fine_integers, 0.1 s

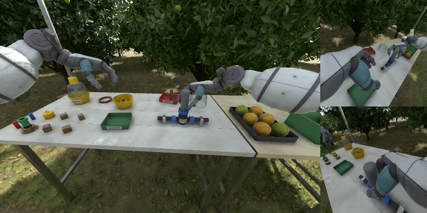R 800 -153 134, -25 61 -75, 93 37 0, 68, tips 21 14 153, 34 102 155, 9 102 154. L 773 234 259, -37 -57 -74, -84 54 1, 60, tips 21 -18 153, 34 -98 154, 9 -98 154. Base. Head -1 30. Camera 271 -3 422, 86 -2 -51, -3 -100 0
80048,-15304,13450,-13928,-20597,-5238,6788,2127,1371,15300,3360,10207,15461,921,10189,15390,77287,23377,25873,11819,-21485,4508,5958,2144,-1803,15302,3356,-9796,15432,889,-9805,15413,0,0,0,-253,5300

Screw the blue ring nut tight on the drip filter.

80117,-15223,12750,-10294,-22260,-3852,6816,2141,1342,15302,3358,10225,15462,919,10203,15392,77307,23409,25863,11811,-21475,4517,5987,2153,-1733,15301,3354,-9811,15434,887,-9808,15409,12,-1,0,-225,5290
